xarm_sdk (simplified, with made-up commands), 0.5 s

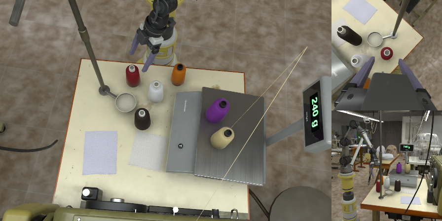R 351 -44 142, 29 -31 -91, -73 -68 0, 71. Camera 848 73 1013, -35 0 -94, -14 99 5
arm.set_servo_cartesian([351.3, -44.4, 142.0, -179.8, -24.8, -47.3])
arm.set_gripper_position(754)

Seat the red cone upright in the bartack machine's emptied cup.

arm.set_servo_cartesian([370.1, -64.6, 82.2, -179.8, -24.8, -47.4])
